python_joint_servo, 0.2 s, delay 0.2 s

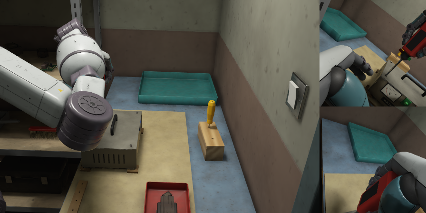R joints 62 46 -62 133 37 -86 56, 536 -68 1048, 2 -1 -100, 95 31 2, 35, tips 19 28 153, 34 83 154, 10 84 154. L joints -12 31 -14 130 52 -30 44, 416 42 932, 9 -92 -39, -100 -9 0, 105, tips 22 5 153, 30 -121 155, 6 -121 154. Torso joints 553. Base. Camera 76 -1203 1549, 50 74 -45, 84 -54 3
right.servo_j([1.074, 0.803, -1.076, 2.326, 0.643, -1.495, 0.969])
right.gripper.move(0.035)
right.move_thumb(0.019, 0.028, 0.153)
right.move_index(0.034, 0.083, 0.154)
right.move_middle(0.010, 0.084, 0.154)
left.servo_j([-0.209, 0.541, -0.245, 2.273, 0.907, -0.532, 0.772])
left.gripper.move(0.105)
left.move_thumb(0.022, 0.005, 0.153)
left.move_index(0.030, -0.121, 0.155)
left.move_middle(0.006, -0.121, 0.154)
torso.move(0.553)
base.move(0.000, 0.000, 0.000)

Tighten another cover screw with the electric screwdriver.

right.servo_j([1.082, 0.801, -1.067, 2.335, 0.650, -1.515, 0.978])
right.gripper.move(0.020)
right.move_thumb(0.021, 0.062, 0.143)
right.move_index(0.032, 0.067, 0.150)
right.move_middle(0.008, 0.066, 0.148)
left.servo_j([-0.210, 0.541, -0.244, 2.275, 0.907, -0.531, 0.772])
left.move_thumb(0.021, 0.005, 0.153)
